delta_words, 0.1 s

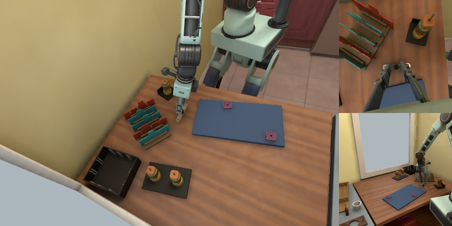R -75 637 499, -23 97 7, 26 -1 97, 34. Base. Camera 689, -15 80 59, 98 19 0

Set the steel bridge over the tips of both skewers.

R left 1 down 12 B500500500
